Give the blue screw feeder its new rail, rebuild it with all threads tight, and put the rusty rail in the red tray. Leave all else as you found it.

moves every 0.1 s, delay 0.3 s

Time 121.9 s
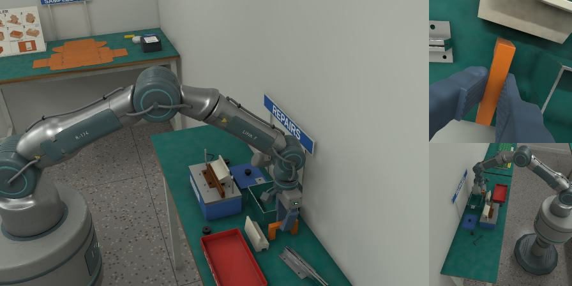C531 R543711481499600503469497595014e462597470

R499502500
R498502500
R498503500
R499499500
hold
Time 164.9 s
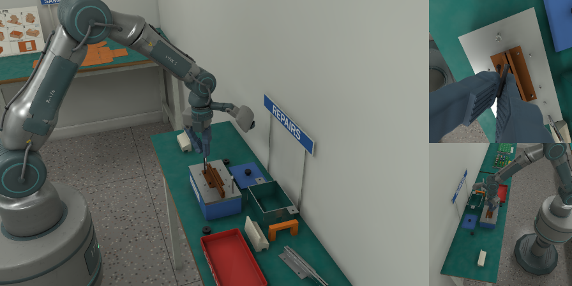C531 R484682533501600500595499468003e421558493

R499499499500476500500
R498499499501451500500
R498499499501442500500
R498499499500442500500
R498499499500442500500
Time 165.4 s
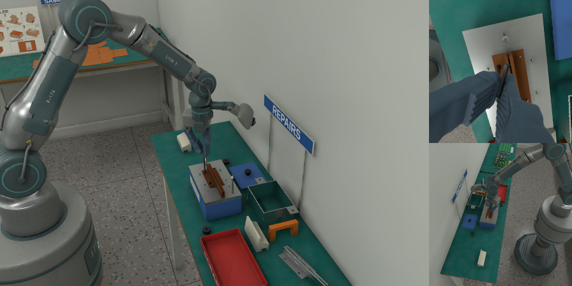C531 R484682533501600501600499504003e421558493

R498499498501442500500
R498499498501442500500
R498499498500442500500
R499499498500442500500
R499499497501442500500
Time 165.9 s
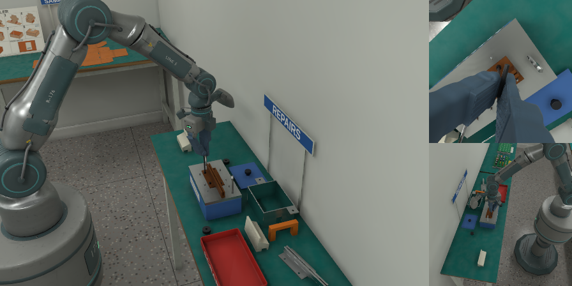C531 R483682533500600501541499591003e421558493

R499499497501442500500
R500499498500442500500
R500499498500442500500
R500499498500441500500
R500499498500441499500
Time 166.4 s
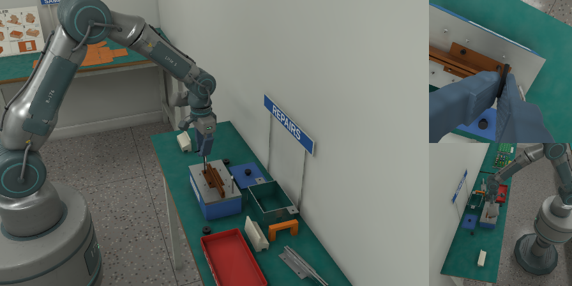C531 R483682532499600500429499570003e421558493

R500499498500442499500
R500499499500442500500
R501499499500442500500
R501499499500442500500
R500499499500442499500
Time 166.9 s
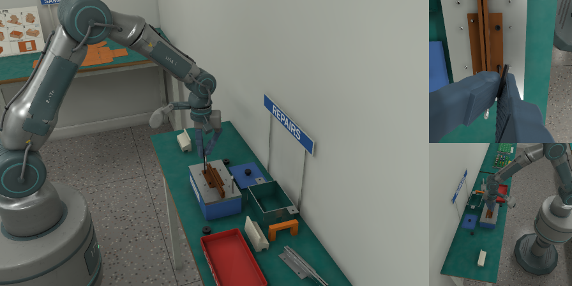C531 R483682532499600500403499477003e421558493

R500499500500442499500
R500499500500442499500
R500499500500442500500
R500499500500446499500
R500499500500467499500
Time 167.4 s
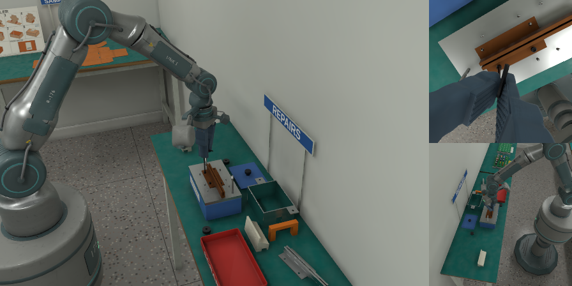C531 R484682532500600499477500403003e421558493

R500499499500489499500
hold
R500499499501500500500
hold
hold
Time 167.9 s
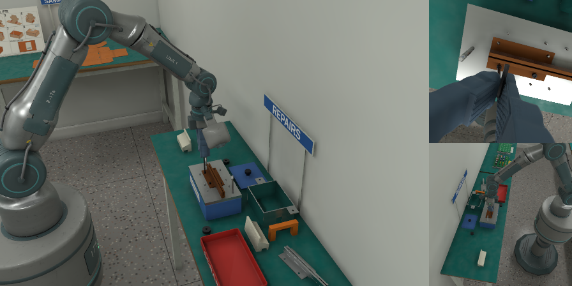C531 R484682533501600499528499404003e421558493

R499496499500503499500
R499494499500506499500
R499494498500512499500
R499496498500520500500
R499498498500536500500
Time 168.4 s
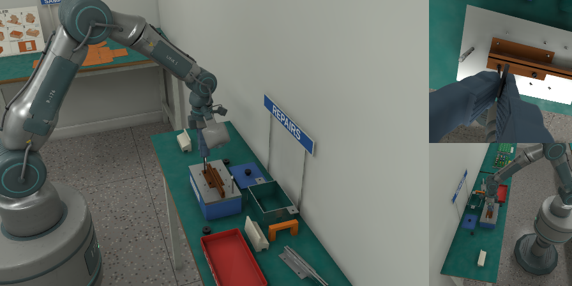C531 R484681533501600500524499403003e420558493

R498499498500550501500
R498499498500557501500
R498499498500558500500
R498499498500558500500
R497498499500558501500
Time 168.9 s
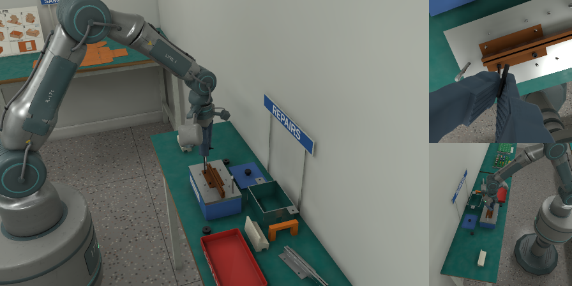C531 R484681532500600499442499418003e420557492

R498498499500558501500
R498499499500559500500
R498499500500559500500
R498498500501558500500
R498498500501558500500
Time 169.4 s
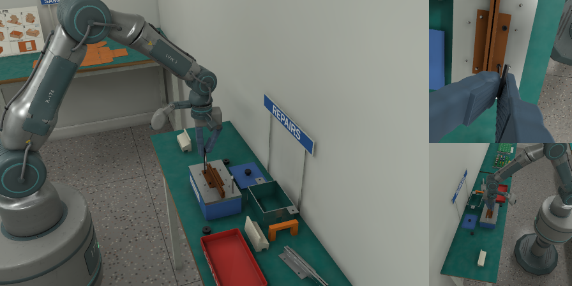C531 R483681532499600499400499505003e420557492

R498499500500559500500
R499499500500559500500
R500499501500558500500
R500498500500558500500
R500498500500559499500
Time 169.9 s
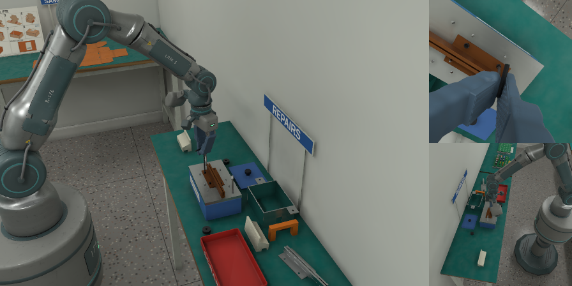C531 R483681533499600501461499592003e420557492

R500498500500559499500
R500499500500558499500
R500499499500558499500
R500499499500559500500
R500498499500559500500
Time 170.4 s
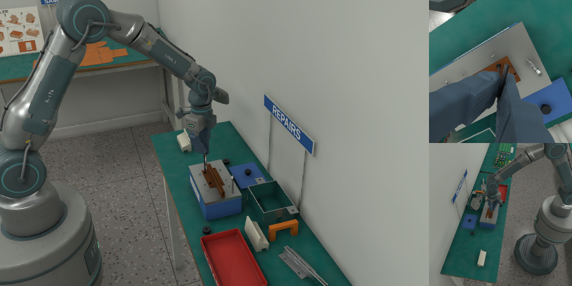C531 R484681533500600501565499576003e420557492

R501499498499556500500
R500499498499545500500
R500499499500531500500
R500499499500516499500
hold
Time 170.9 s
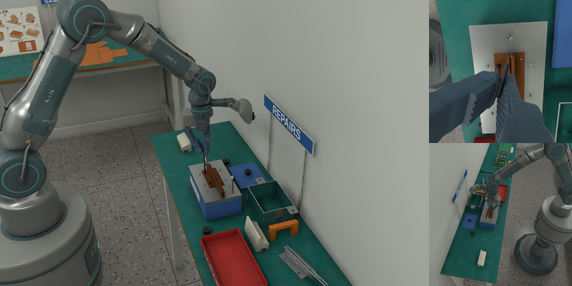C531 R484681533501600501598499483003e420557492

R499499499500501500500
hold
hold
hold
R498500499
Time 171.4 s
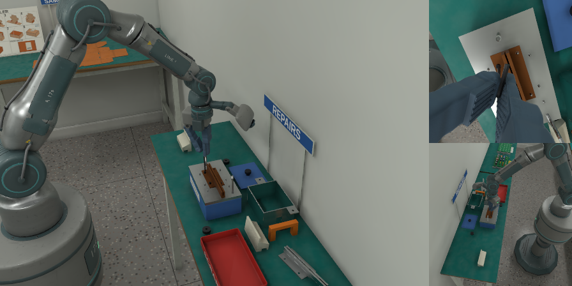C531 R484681533501600500595499468003e420557493

hold
R499500499
R499500499
R499501499
hold
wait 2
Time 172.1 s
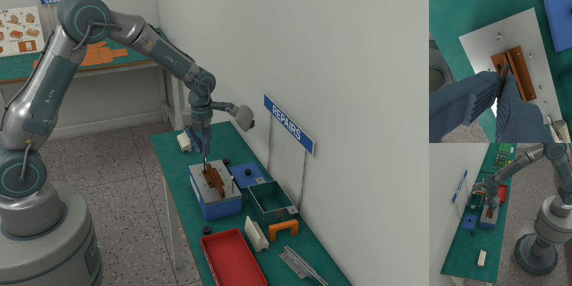C531 R484682533501600500595499468003e420558493

R499499499500476501500
R498499499500451501500
R498499499501442500500
R498499499501442500500
R498499499501442500500
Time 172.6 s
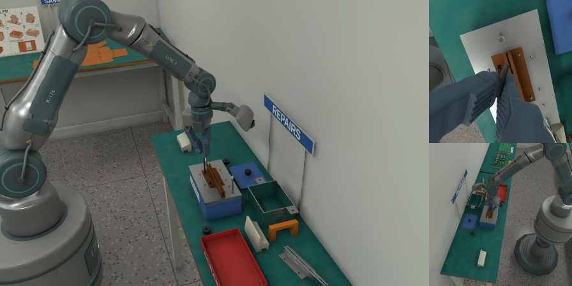C531 R484682533500600500600500493003e421558493

R498499498501442500500
R498499498501442500500
R498499498500442500500
R498499498500442500500
R499499498501442500500
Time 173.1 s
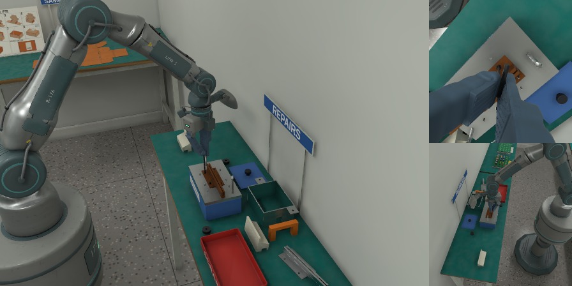C531 R483682533500600501551499586003e420558493

R499499497501442501500
R500499497500442500500
R500499498500442500500
R500499498500442500500
R500499498500442500500
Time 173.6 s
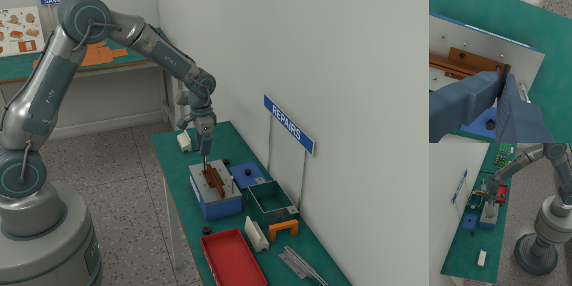C531 R483682533499600501446498584003e421558492

R500499499500442500500
R500499499500442500500
R500499499500442500500
R500499499501442500500
R500499500501442500500
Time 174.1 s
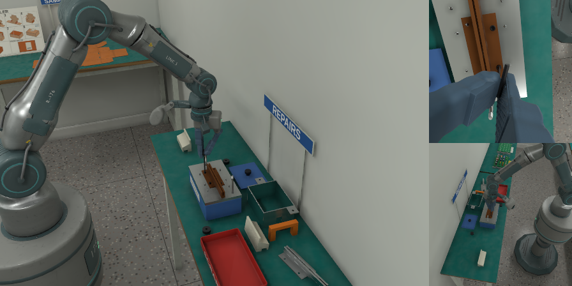C531 R483682532499600499401499489003e421558493

R500498500500442500500
R500498500500441499500
R500498500501441499500
R500498500501446500500
R500498499500467500500
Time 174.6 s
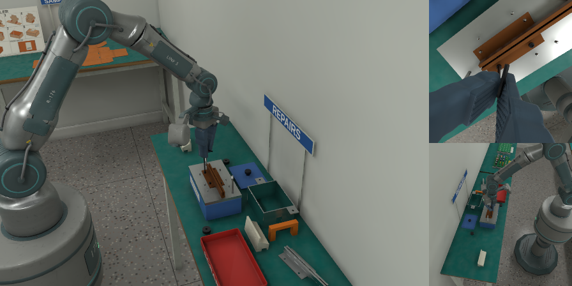C531 R484682532500600499466499406003e421558493

R499499499500489499500
hold
hold
R500496499500503500500
R500494499500506500500
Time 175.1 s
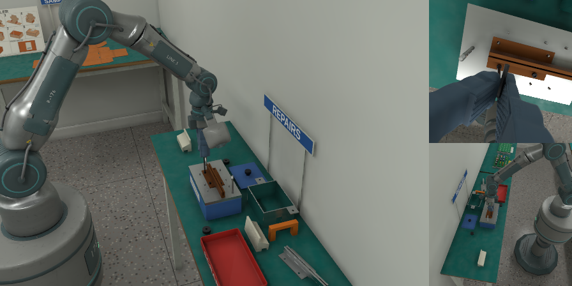C531 R484682533501600499528499404003e421558493

R499494498501512500500
R499496498500520500500
R499498498500536500500
R498499499500550500500
R498499498500557500500
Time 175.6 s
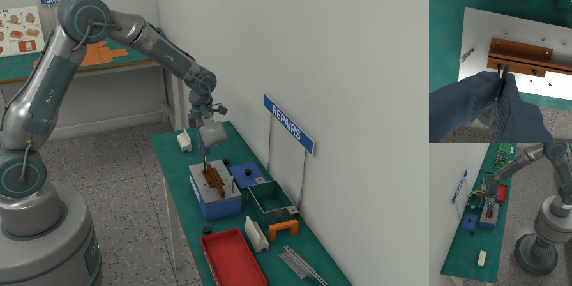C531 R484681532501600500514500401003e420557492

R498498498500558501500
R498499498500558501500
R498499498500558501500
R497499499500558501500
R498498500500558500500
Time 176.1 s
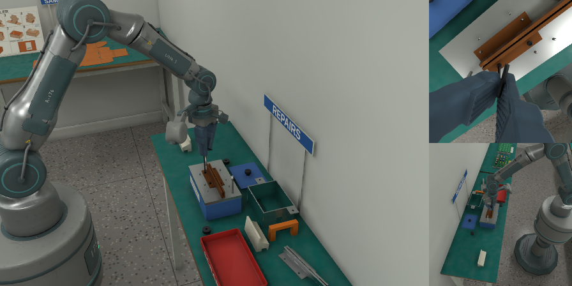C531 R484680532500600499426499433003e420557492

R498498500500559500500
R498498500500559500500
R498499500500558500500
R499499500500558500500
R499499500500559500500
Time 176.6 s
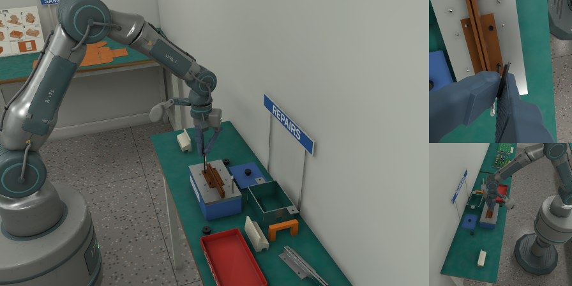C531 R483680532499600500407499537003e420557492

R499498500500559500500
R500498500500558499500
R500499500500558499500
R500499500500559499500
R500499500500559500500
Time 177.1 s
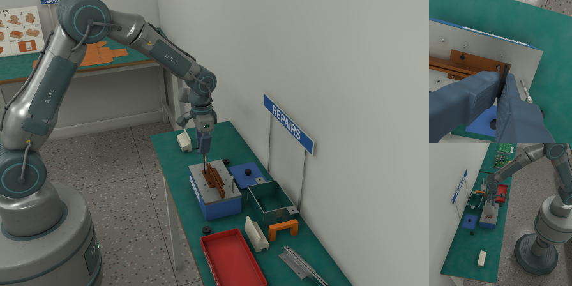C531 R483680533499600501493499600003e420557492

R500498500500558500500
R501498499499558499500
R501498499499559499500
R500499499500557500500
R500499498500545500500
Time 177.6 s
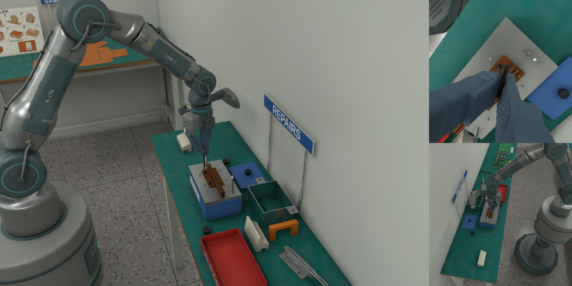C531 R484680533500600501591499540003e420557492

R500499498499531500500
R500499499499516500500
R499499499500505500500
hold
hold
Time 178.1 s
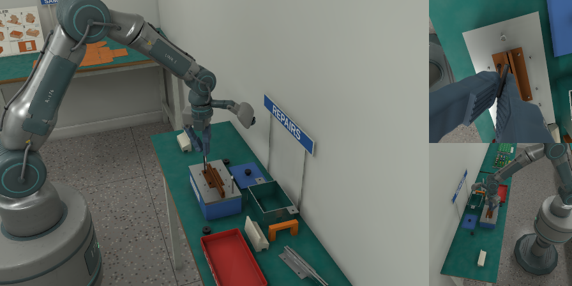C531 R484681533501600500595499470003e420557493

hold
R500500499
R500501499500501500500
R499501499
R499500499
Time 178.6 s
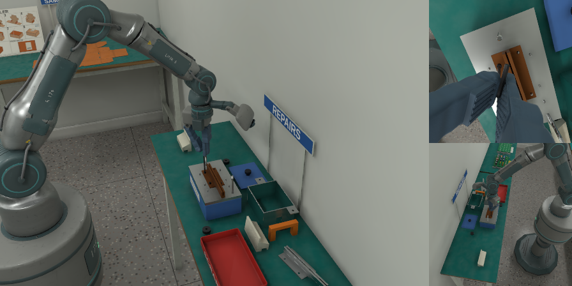C531 R484681533501600500595499469003e420557493

R499500499
R499501499
hold
hold
hold
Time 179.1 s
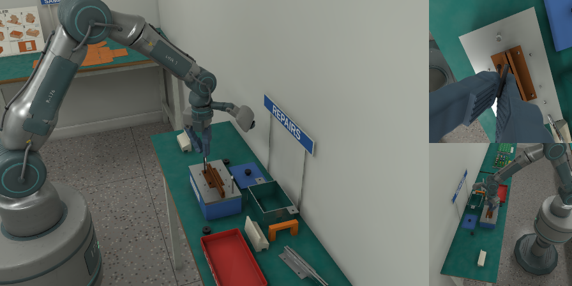C531 R484682533501600500595499468003e421558493

R499499500501475499500
R498499500501451500500
R498499499501442500500
R498499499501442500500
R498499499501442500500
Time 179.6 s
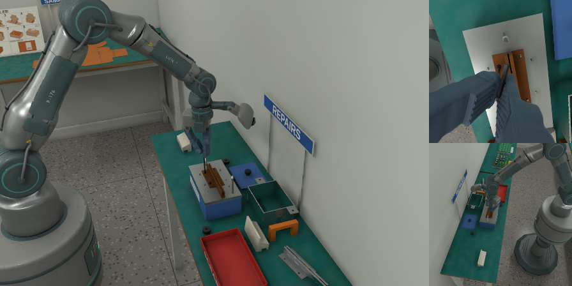C531 R484682533501600500600499504003e421558493

R498499499501442500500
R498499498501442500500
R498499498501442500500
R499499498501442500500
R499499498500442500500
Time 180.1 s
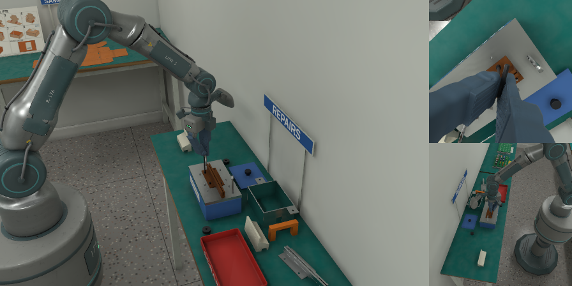C531 R483682533500600501541499591003e420558493

R499499498500442500500
R500499498500442500500
R500499498501442500500
R500499498501442500500
R500498498500442499500
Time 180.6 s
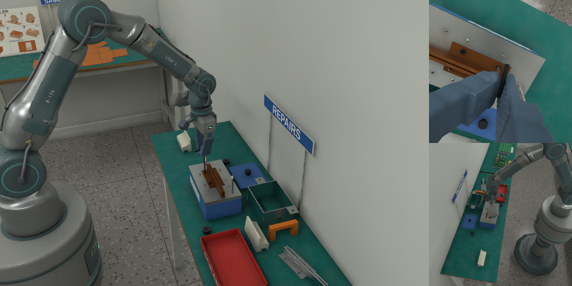C531 R483682533499600500428499570003e421558493

R500498499500442499500
R500498499500442500500
R501498499500442500500
R501498499500442500500
R500498499500442499500
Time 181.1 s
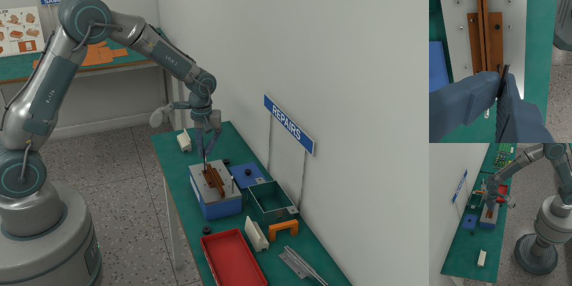C531 R483682532499600500402499478003e421558493

R500498499501442499500
R500498500500442499500
R500498500500442499500
R500498500500446499500
R500498500501466499500
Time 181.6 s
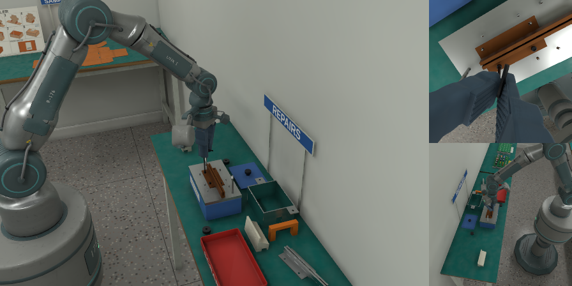C531 R484682532500600500476499403003e421558493

hold
hold
hold
R500496499500503499500
R500494499500506499500
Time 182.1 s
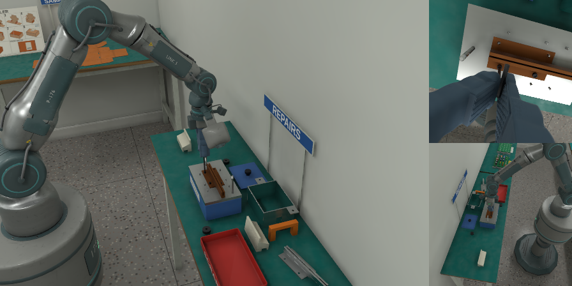C531 R484682533501600500528499404003e421558493

R499494499500512500500
R498497498500520501500
R499498497500535500500
R499499497500550500500
R498499498500557500500
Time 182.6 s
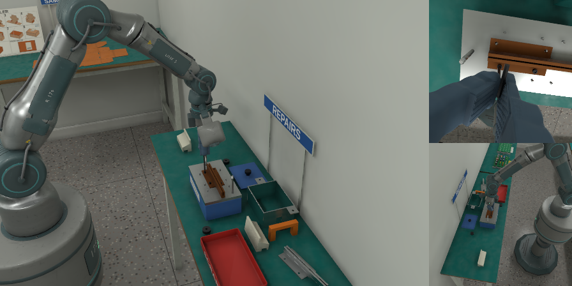C531 R484680533501600499509499400003e420557493

R498499499500558501500
R498498499500558501500
R498498498500558501500
R497499499500558500500
R498499499500559500500
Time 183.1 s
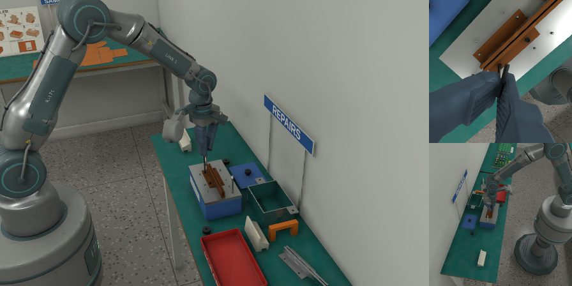C531 R484680532500600499419499442003e420558492

R498499500500559500500
R498498500500558500500
R498498500501558500500
R499499500501559500500
R499499500500559500500
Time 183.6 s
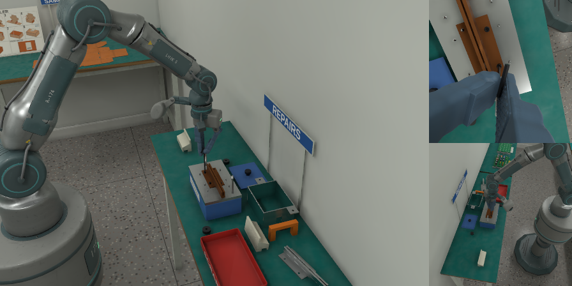C531 R483681533499600499412499547003e420557492

R499499500500558500500
R499498500500558499500
R500498500500559499500
R500498500500559500500
R501499500500558500500
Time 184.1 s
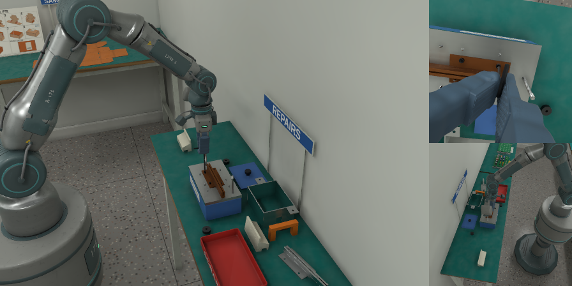C531 R483681533499600501504499600003e420557492

R501499499500558499500
R500499499499559499500
R500498499500559500500
R500499499500556500500
R500499498499545500500
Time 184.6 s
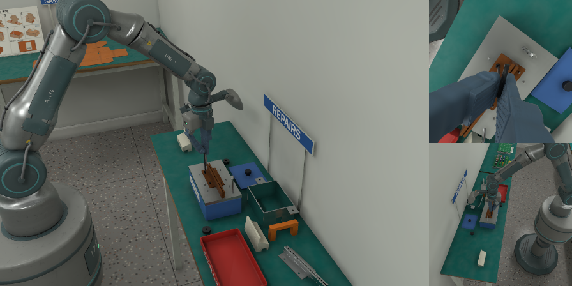C531 R484680533501600501592499540003e420557492

R500499498499531500500
R499499499500516500500
R499499499
hold
R499498499500500500500
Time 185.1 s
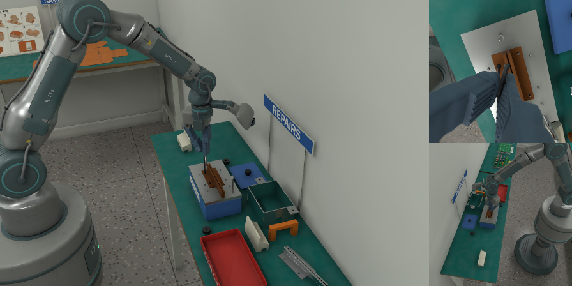C531 R484681533501600500595499469003e420557492

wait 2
R500500499
R500501499
hold
R499500498
R499500498
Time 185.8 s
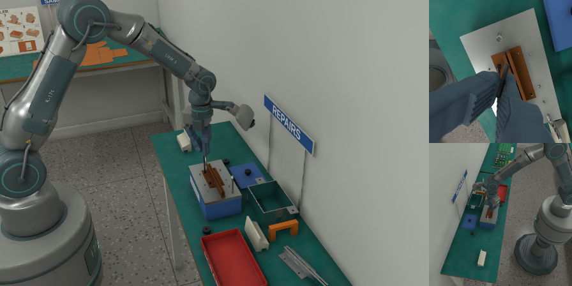C531 R484681533501600500595499469003e420558493

R499501499500501500500
hold
hold
hold
R499498499501475499500
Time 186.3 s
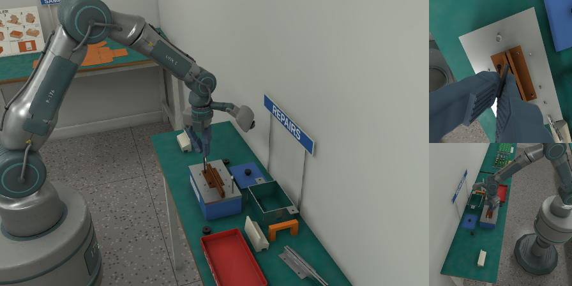C531 R484682533501600500595499468003e421558493

R498499499501451500500
R498499499500442500500
R498499499500442500500
R498499499501442500500
R498499498501442500500
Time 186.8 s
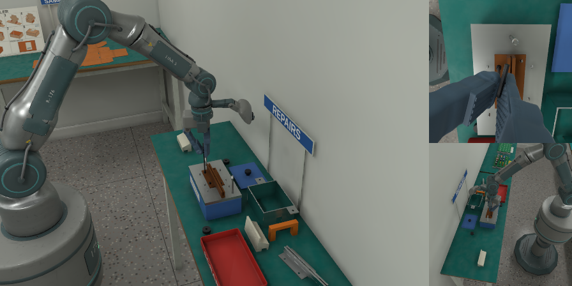C531 R484682534501600501597499526003e421558493

R498499498500442500500
R498499498500442500500
R499499498500442500500
R499498497501442500500
R500498497501442500500
